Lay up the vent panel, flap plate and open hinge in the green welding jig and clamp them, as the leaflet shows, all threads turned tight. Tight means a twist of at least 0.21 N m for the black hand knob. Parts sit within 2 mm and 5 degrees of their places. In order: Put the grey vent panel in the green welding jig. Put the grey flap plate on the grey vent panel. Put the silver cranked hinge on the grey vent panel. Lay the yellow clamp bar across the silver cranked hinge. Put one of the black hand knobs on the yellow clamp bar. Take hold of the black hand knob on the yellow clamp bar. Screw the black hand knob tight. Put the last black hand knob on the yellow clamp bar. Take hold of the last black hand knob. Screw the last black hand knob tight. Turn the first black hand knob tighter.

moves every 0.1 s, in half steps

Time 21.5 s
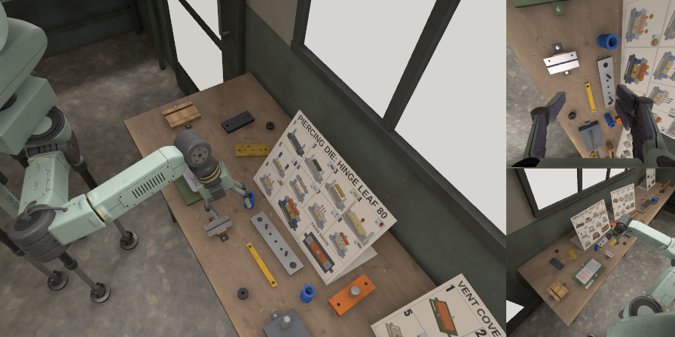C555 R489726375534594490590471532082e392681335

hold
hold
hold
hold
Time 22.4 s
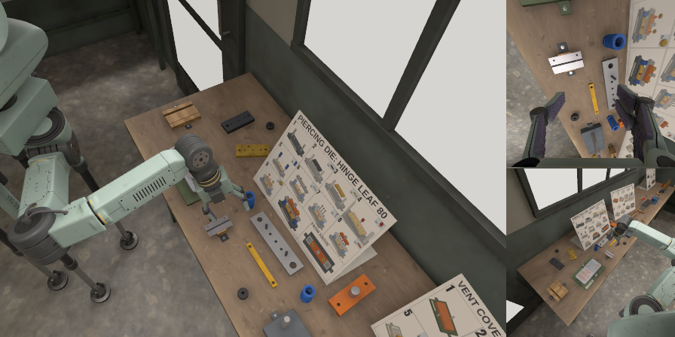C555 R486730376529595491591476535086e392682334

R459566522506478537500
R459572522508476541500
R466568518508478535500
R480556509506486520500
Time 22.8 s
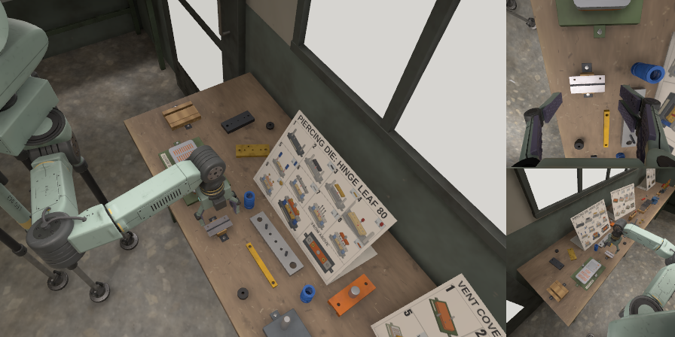C555 R478745380503600499587498549092e399689334

R493540502503496508500
R497520500
R500506500500500500500
hold
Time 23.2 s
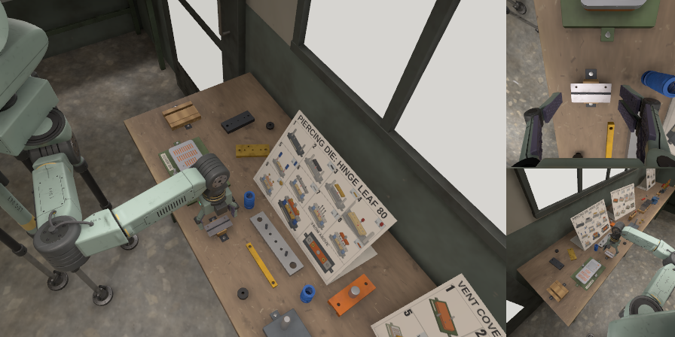C555 R477750380500600500586500551092e400692334

hold
R500512500
R500526500
R500528500
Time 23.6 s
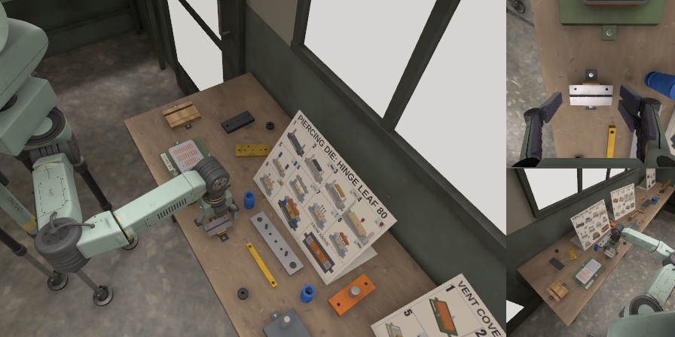C555 R477754380500600500586500551092e400693334

R500522500
R500518500
R500516500
hold
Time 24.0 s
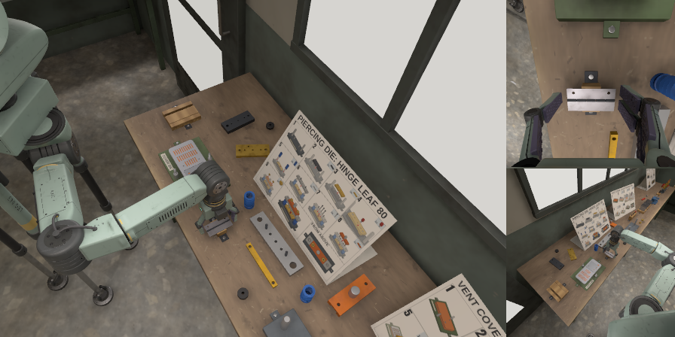C555 R477758380500600500586500551092e400695333

R500502500
R500500500500502500478
hold
hold
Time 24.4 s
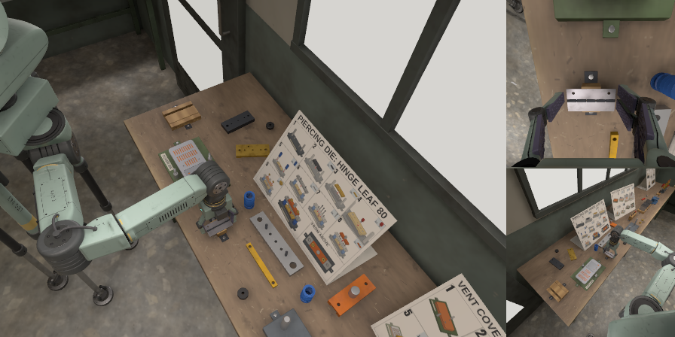C555 R477758380500600500586500550082e400695333

hold
hold
hold
hold
hold
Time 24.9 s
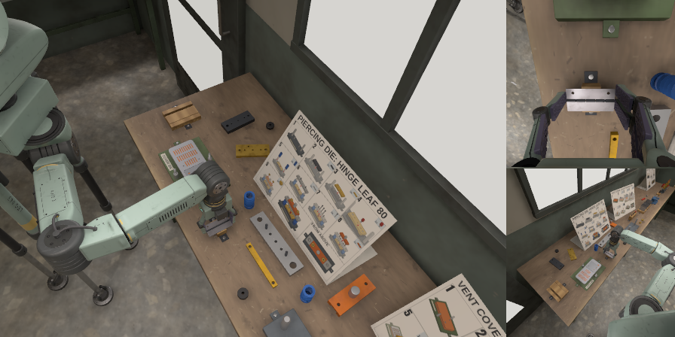C555 R477758380500600500586500550079e400695333

R500482503
R499462507500500497500
R489452526497498489500
R478454549495498482500
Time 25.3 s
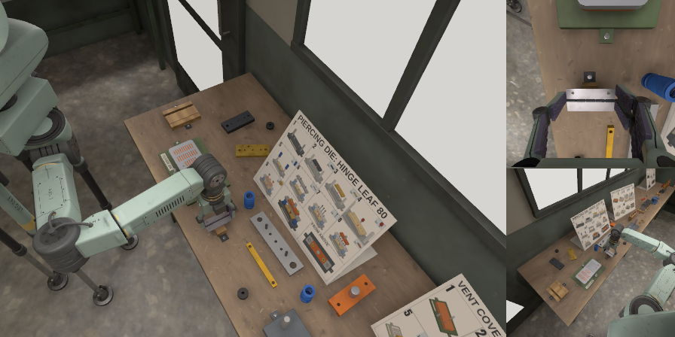C555 R476751383504600499586497551079e399692334

R473456571495500473500
R466458584497500469500
R461466593501500479500
R461476596506500494500
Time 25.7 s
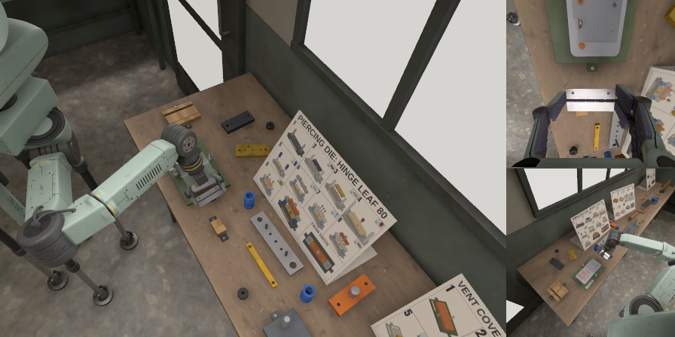C555 R469742401523597497584482551079e395685334

R461488598507498504500
R458498598507498510500
R457510597506498523500
R457520594502500532500
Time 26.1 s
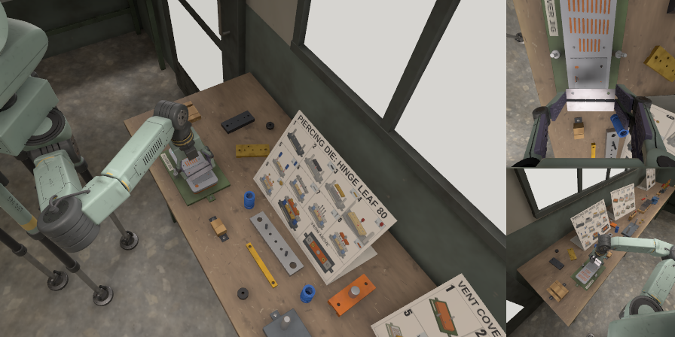C555 R459741422515599501585487551079e408681342

R466530576501500528500
R474534558500500520500
R486538531
R496536510
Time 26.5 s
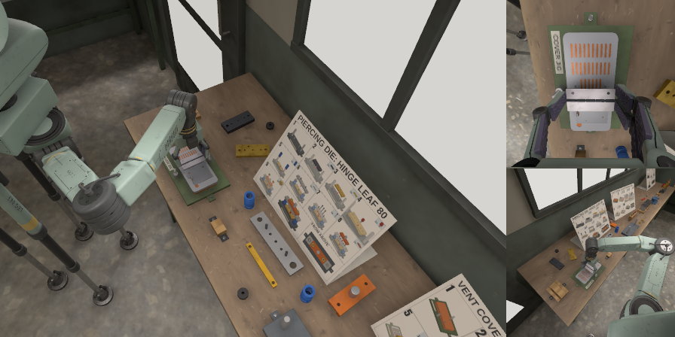C555 R454749435500600500586500551079e420682351

R500524500
hold
R500500500
hold
hold
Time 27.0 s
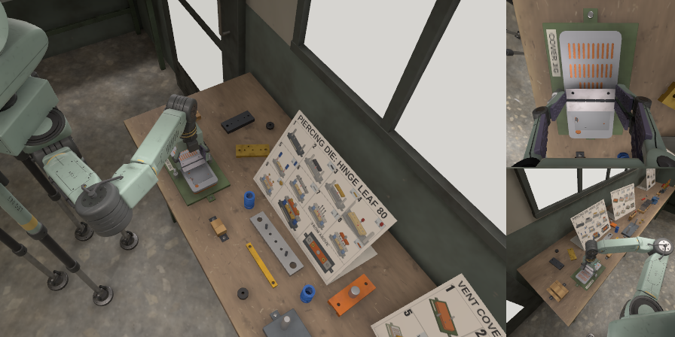C555 R453752435500600501586500551079e421683351

hold
R500504500
R500510500499498501500
R500512500
R500510500
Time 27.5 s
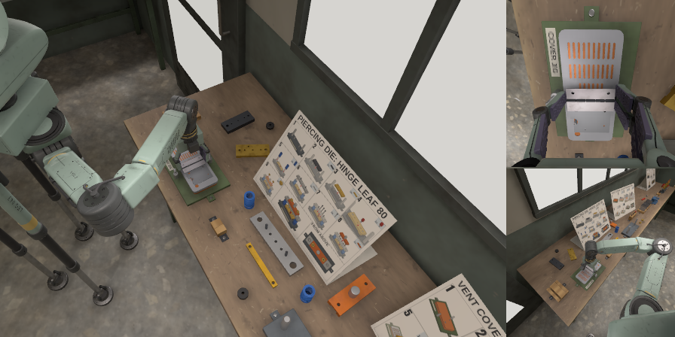C555 R453753435499600500586501552079e421684351

R500506500
hold
hold
R500500500500500500510
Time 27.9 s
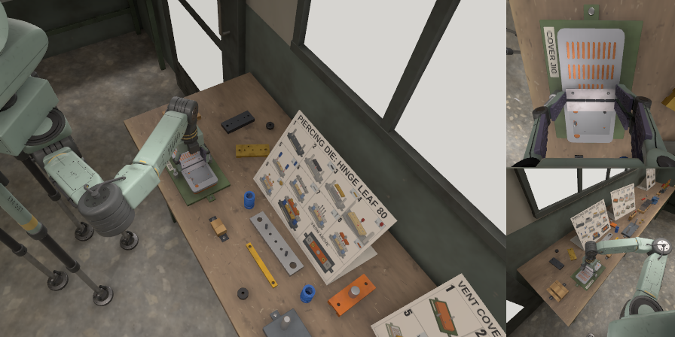C555 R453754435499600500586501552079e421684351

hold
hold
hold
hold
R499500499500500500492
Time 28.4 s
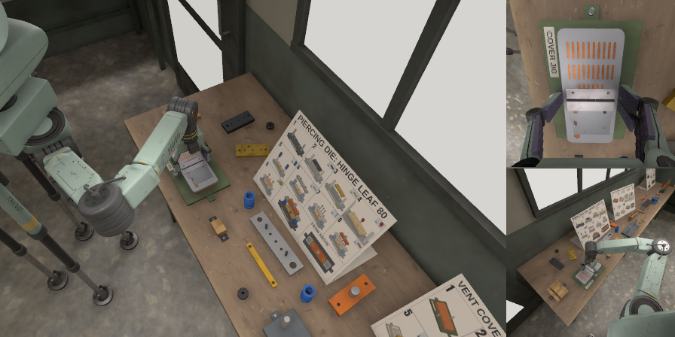C555 R453754435499600500586501552089e421684351

hold
R500500500
hold
hold
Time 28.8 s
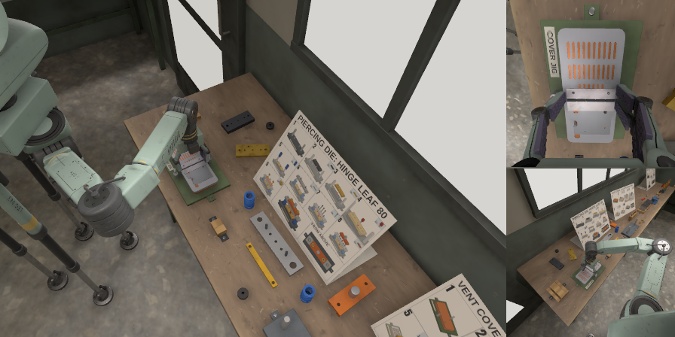C555 R453754435499600500586501552082e421684351

R500480500500500500503
R501458499500502500460
R508452489501506499460
R518460473500512494460e483508481
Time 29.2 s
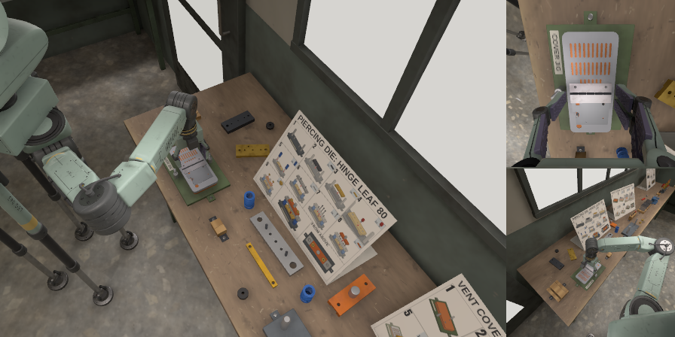C555 R454747434500600501587500550076e419681351

R536470448501538484460e467518465
R554478427504568473462e443500456
R559482415509590467500
R558488417516600466500
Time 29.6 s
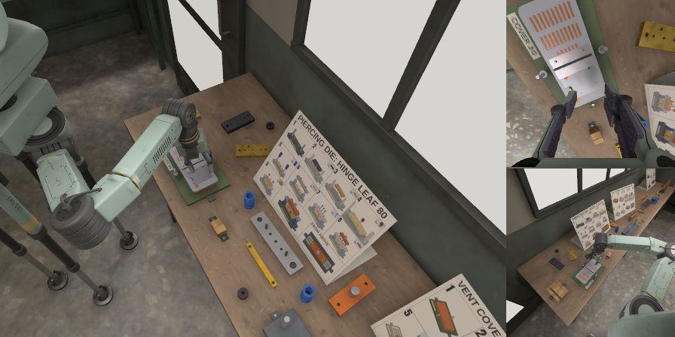C555 R464741420517598500598483506042e408682342

R561492411521606470500
R562494410524606478500
R563498408528608485500
R561500411530606490500
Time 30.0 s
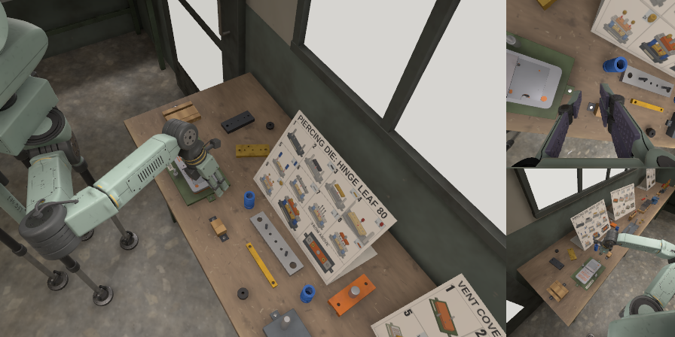C555 R478740400533594496567474430030e397681336

R562502407531610491500
R562502407530610490500
R560504408524610492500e516508504
R559508410520610497500e536504515
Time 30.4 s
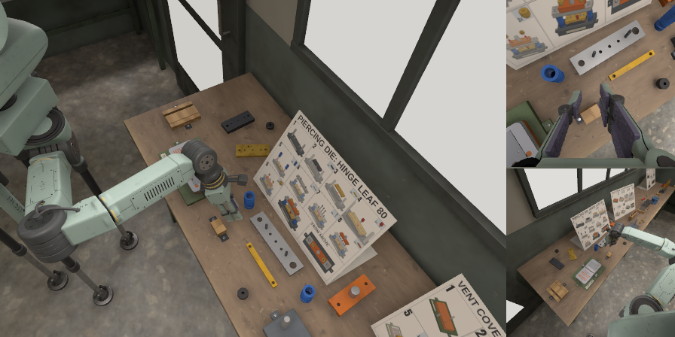C555 R492741379532594489490492401030e397682336

R558512411513610498500
R556512413506608497500
R552518423500586494500
R547524431497560494500
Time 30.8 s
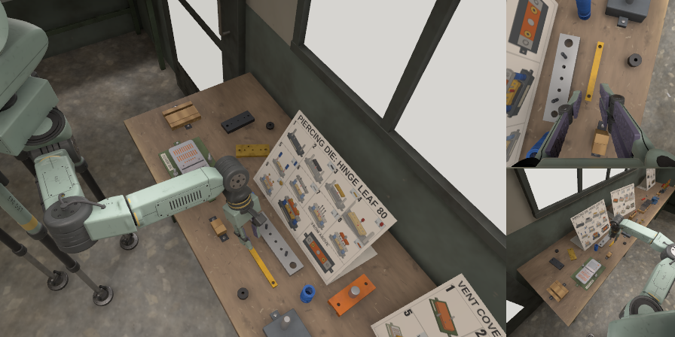C555 R504744360520595475423499436030e408682342

R533532451496532496500
R518534476497510497500
R507524490
hold
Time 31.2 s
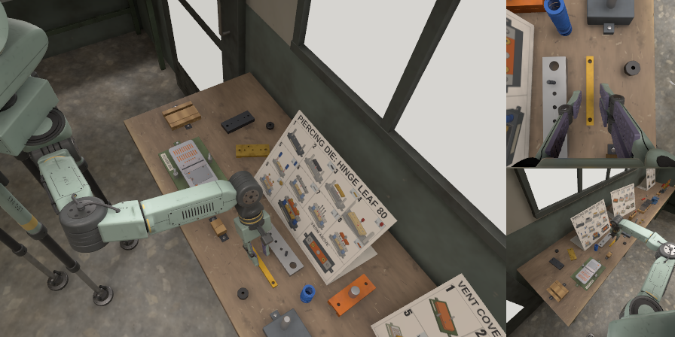C555 R509750353518594471414500449030e412686343

hold
hold
hold
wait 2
R500500503
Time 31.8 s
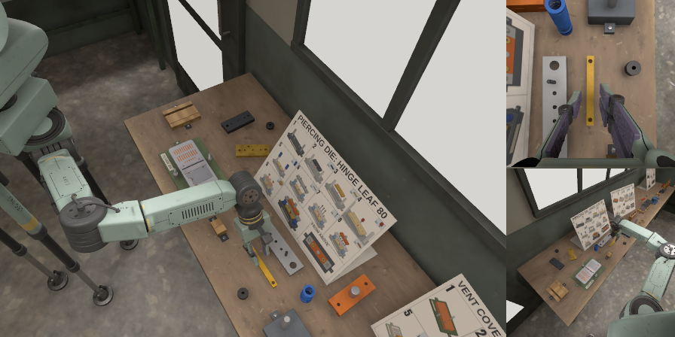C555 R509750353518594471415500448030e412686343

hold
hold
hold
R504518493
R508536489
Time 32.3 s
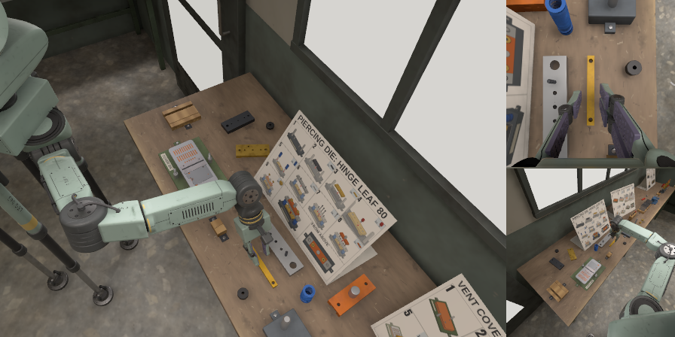C555 R509751353518594471415500448030e412687343

R508540489
R505528491
R504522493
R503518494
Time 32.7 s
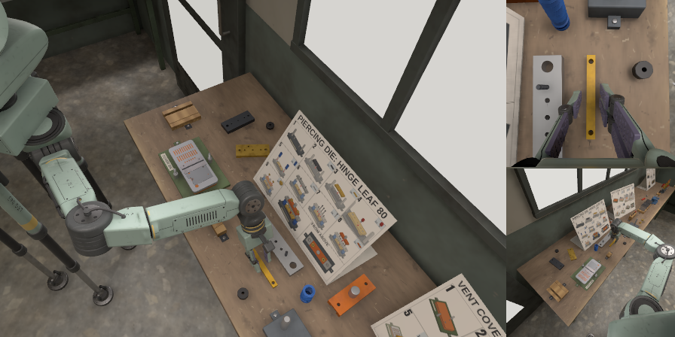C555 R510759351518594471415500448030e414691343

R501512496
hold
hold
R500500500500500500470
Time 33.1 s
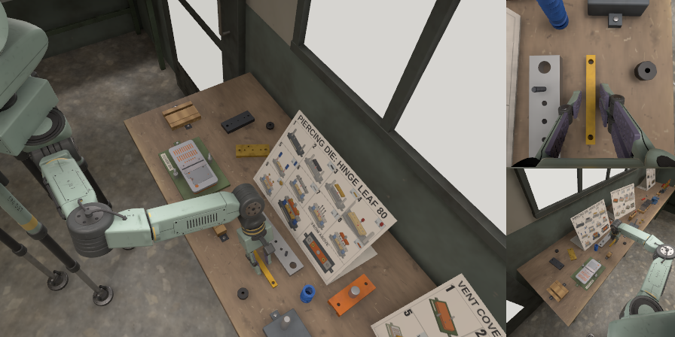C555 R511760350518594471415500448030e414691342

hold
hold
hold
hold
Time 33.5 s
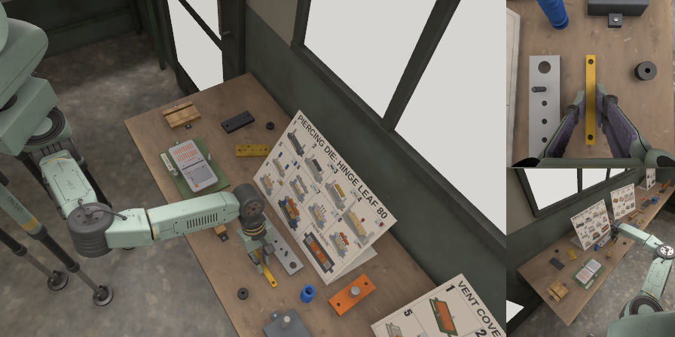C555 R511760350518594471415500448016e414691342

hold
hold
hold
R499478501
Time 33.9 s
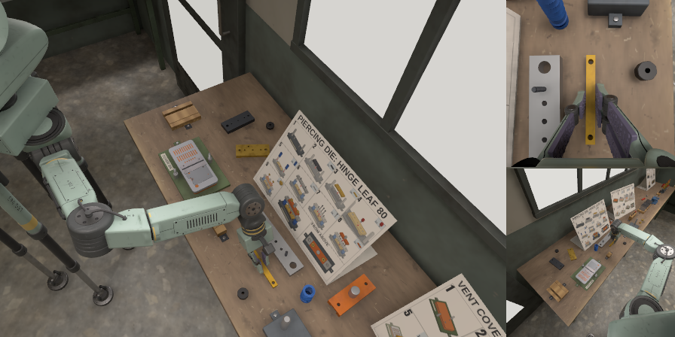C555 R511760350518594471415500448016e414691342

R497452506
R489426517501494499500
R479414530504488499500
R475406537506480497500
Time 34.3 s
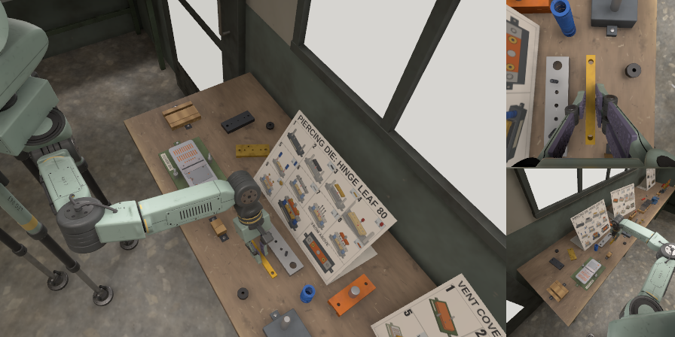C555 R508746354520594473417502444015e410684342

R474406542507472496500e461486482
R473408543506468494500e464500479
R471410544506466494500
R468410550501466496500e473490491
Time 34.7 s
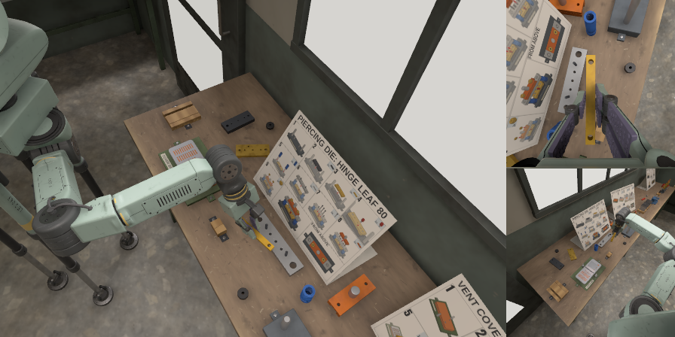C555 R502726363530594483432508427015e401680339

R467410552500466497500e484498493
R466412553499466499500e489488500
R464416554497468500500
R462422560494470503500
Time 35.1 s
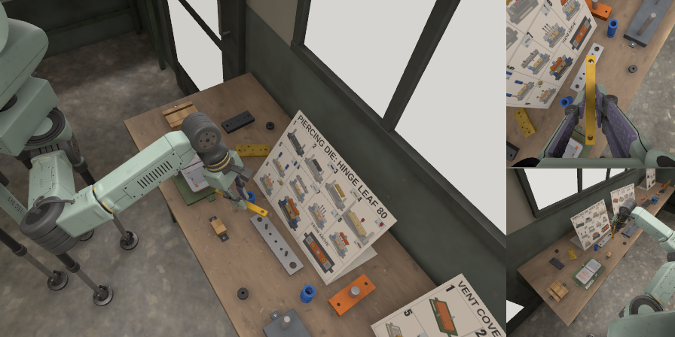C555 R494706375535593489453508412015e398677339

R457426564493470504500
R453436569493468504500
R449442576496468504500
R448456580496468504500
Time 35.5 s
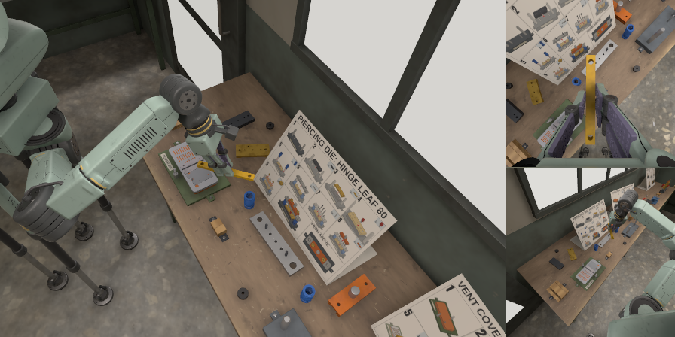C555 R484692390534594493474502403015e398670342

R445474586496468504500
R444496585497468506500
R442516586497468506500
R446538582499468504500e521516501
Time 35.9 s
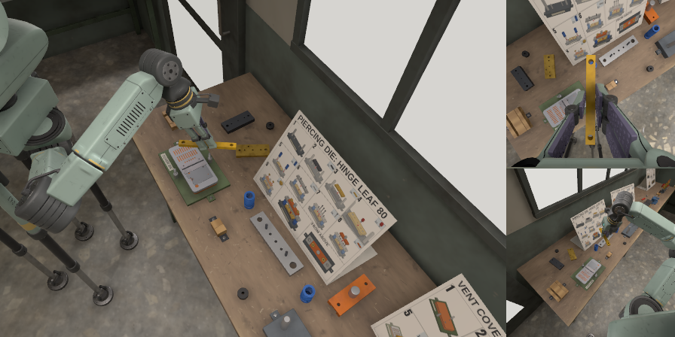C555 R471690408533594498498498400015e399667345

R451556575499468504500e525528497
R455570567499466504500
R459578560501466504500
R464584552504466501500
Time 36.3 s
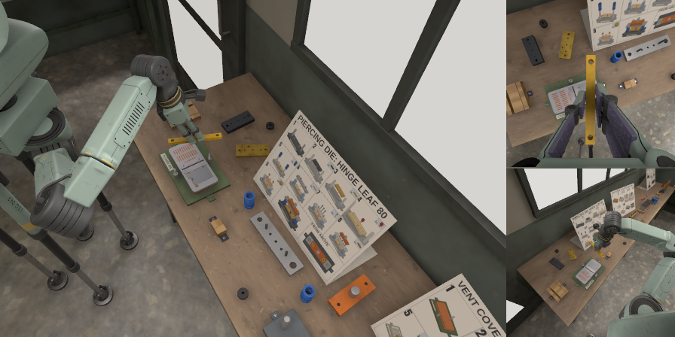C555 R461705424530595504523497403015e404674344

R471590544504466499500
R475594537504468499500
R478598532504472499500
R485596522504480499500e502548483
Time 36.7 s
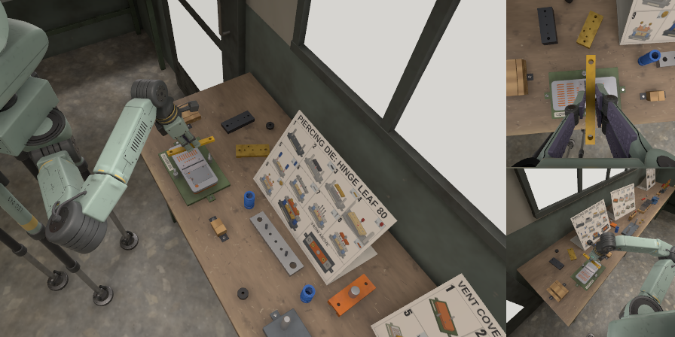C555 R455726432529595514546499411015e408686340

R490590513504488499500e497538486
R494572506e497530489
R499552501501498499500
R500524500
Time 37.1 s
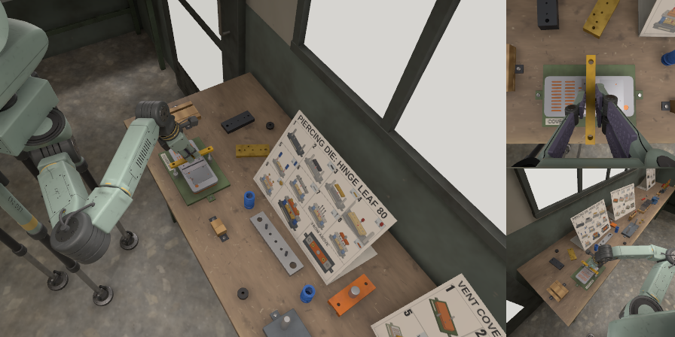C555 R454743434529594518551500414015e408693338

R500508500
hold
hold
hold
hold
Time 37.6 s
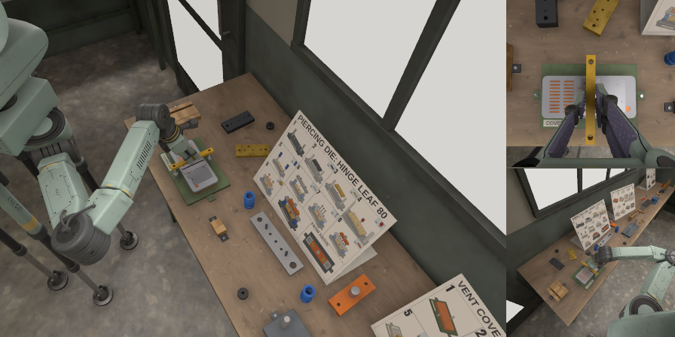C555 R454744434530594518551500414015e408694338

R497506500
R497514500
R500518500
R500520500
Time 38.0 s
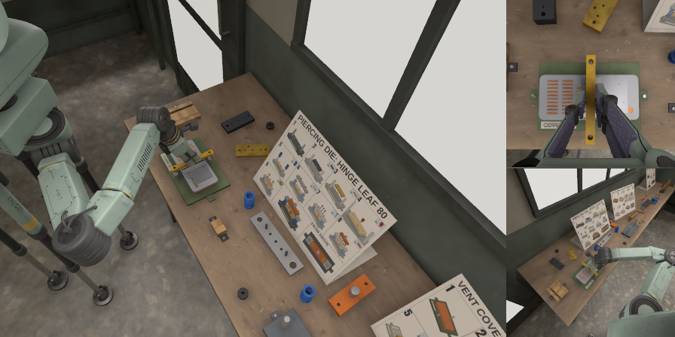C555 R454747434530594518551500414015e408695338

R497520500
R500518500
R500510500
hold
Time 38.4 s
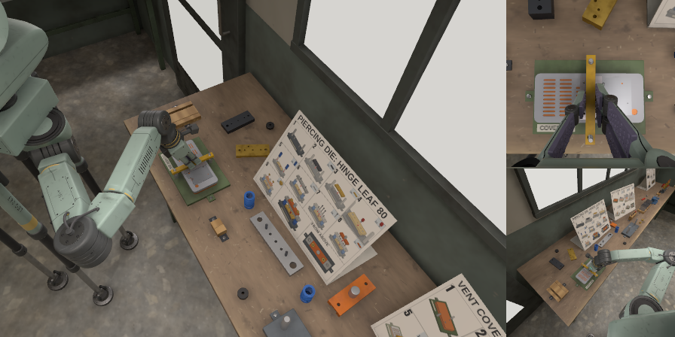C555 R454750434530594518551500414015e408697337

hold
R500500500501498501512
hold
R500500500500500500500
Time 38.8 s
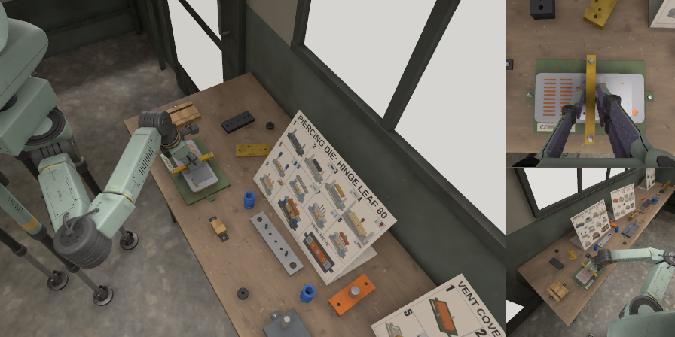C555 R454750434529594518552501414026e408697337

hold
hold
hold
R496482496500500500518
R493466487
